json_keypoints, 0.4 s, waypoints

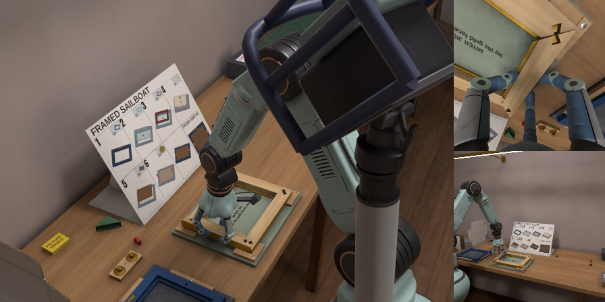R 382 -121 46, 7 -3 -100, -3 100 -3, 38, tips 0 -30 147, 21 14 145, -20 14 145. Base. Camera -110 740 1021, 38 -71 -59, -88 -47 0
{"arm": {"points": [373.6, -117.1, 166.1, 382.8, -149.8, 47.5, 381.0, -92.1, 45.5], "thumb": [0.0, -30.3, 146.7], "index": [21.5, 14.0, 145.0], "middle": [-20.5, 13.9, 145.3]}, "base": [0.0, 0.0, 0.000]}

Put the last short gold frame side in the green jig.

{"arm": {"points": [372.1, -119.0, 160.1, 377.7, -144.1, 40.9, 377.8, -101.5, 39.6], "thumb": [0.0, -23.7, 145.0], "index": [19.5, 11.1, 144.1], "middle": [-17.9, 10.1, 144.1]}, "base": [-0.1, -0.1, 0.000]}
